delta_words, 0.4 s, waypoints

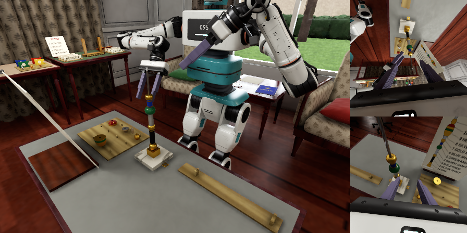R -136 338 804, -28 78 -57, -89 2 46, 60. L 43 153 671, -67 69 28, -38 0 -92, 80. Camera 604, -1 48 88, 100 1 0

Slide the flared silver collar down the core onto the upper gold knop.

R left 77 down 105 away 70 tipaway 4 cw 26 tipright 4 L right 0
